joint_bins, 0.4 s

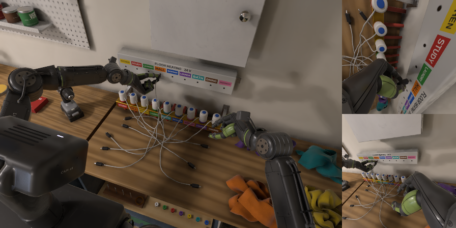R joints 80 85 -54 111 114 -60 42, 438 -280 310, 1 72 -69, 100 0 2, 15, tips 15 26 124, 15 68 126, 6 43 75, -10 40 66, -22 39 60. L joints 114 21 -125 72 122 -23 170, 710 34 243, 71 -70 -2, -6 -9 99, 2, tips 18 -35 124, 16 -58 125, 6 -45 62, -10 -43 56, -22 -42 51. Torso joints 426. Base. Camera -59 -299 875, 66 22 -72, 33 -94 1

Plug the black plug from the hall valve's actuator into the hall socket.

128 128 128 128 128 128 128 41 128 128 128 128 128 128 128 128 128 128 128 128 128 128 128 126 128 131 124 129 125 124 0 127 127 127 128 129 128 128 128 128 128 128 128 128 128 128 128 128 128 128
